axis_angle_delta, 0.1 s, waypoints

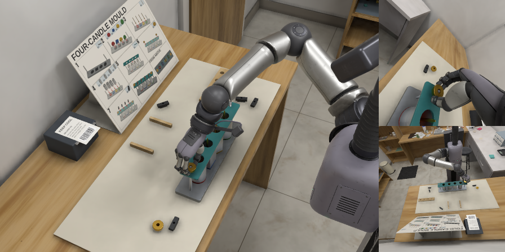R 440 61 124, 0 -1 -100, 35 94 -1, 22, tips 11 22 104, 20 57 105, 4 56 104, -8 34 52. Base. Camera 123 739 1063, 30 -63 -72, -90 -43 0

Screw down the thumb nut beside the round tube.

position: 0.0 0.1 0.1; rotation: 0.01 0.00 -1.00 36.5; gripper: 0.7; thumb: 0.4 1.6 -0.4; index: -0.1 -0.7 -0.1; middle: 0.0 -0.7 -0.2; ring: 0.0 0.0 -0.2
base: 0.0 0.0 0.0
